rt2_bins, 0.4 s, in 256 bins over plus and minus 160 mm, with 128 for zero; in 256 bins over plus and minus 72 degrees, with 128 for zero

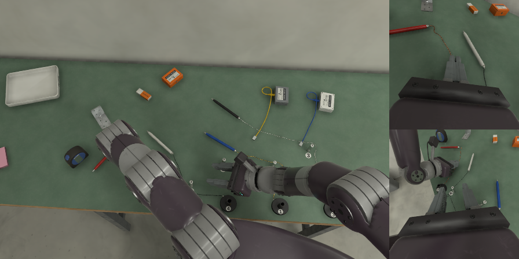R 274 227 1008, 0 82 -58, 100 0 -1, 40. L 288 455 868, 66 55 -52, 64 -77 0, 2. Camera -10 176 1922, 40 15 -90, 33 -94 -2

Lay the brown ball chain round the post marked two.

0 128 128 128 128 128 128 147 126 127 133 128 128 129 239
